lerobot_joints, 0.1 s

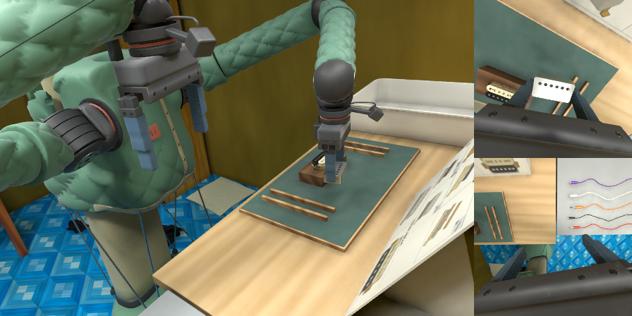R joints 131 70 -97 118 -63 110 -128, 560 -399 329, 0 0 -100, 0 -100 0, 110. L joints 112 28 -106 110 106 -78 78, 682 -17 94, 1 0 -100, 1 -100 0, 71. Torso joints 467. Camera 866 -745 515, -47 76 -45, 88 46 -13
{"right_j1.pos": 130.5, "right_j2.pos": 70.2, "right_j3.pos": -97.3, "right_j4.pos": 118.0, "right_j5.pos": -62.9, "right_j6.pos": 110.2, "right_j7.pos": -128.2, "right_grip.pos": 100, "left_j1.pos": 112.3, "left_j2.pos": 27.5, "left_j3.pos": -106.0, "left_j4.pos": 109.9, "left_j5.pos": 106.2, "left_j6.pos": -78.1, "left_j7.pos": 78.5, "left_grip.pos": 64, "t1.pos": 466.8}

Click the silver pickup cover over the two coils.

{"right_j1.pos": 130.4, "right_j2.pos": 70.4, "right_j3.pos": -97.3, "right_j4.pos": 118.1, "right_j5.pos": -63.0, "right_j6.pos": 110.1, "right_j7.pos": -128.3, "right_grip.pos": 100, "left_j1.pos": 112.8, "left_j2.pos": 33.2, "left_j3.pos": -106.3, "left_j4.pos": 115.4, "left_j5.pos": 105.7, "left_j6.pos": -78.6, "left_j7.pos": 72.9, "left_grip.pos": 55, "t1.pos": 468.0}
